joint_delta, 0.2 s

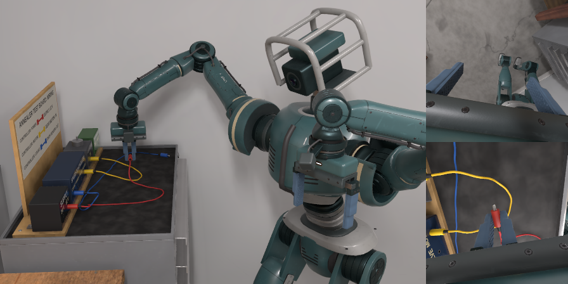R joints 9 127 -27 106 115 -72 120, 306 -540 83, -7 -13 -99, -86 51 0, 13. L joints 153 57 -123 109 -53 101 -133, 356 278 233, 0 0 -100, 0 -100 0, 110. Torso joints 394. Base. Camera 1070 792 696, -60 -72 -35, -76 65 -1

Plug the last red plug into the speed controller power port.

R418460619474465496339487 L499500500500500499500500
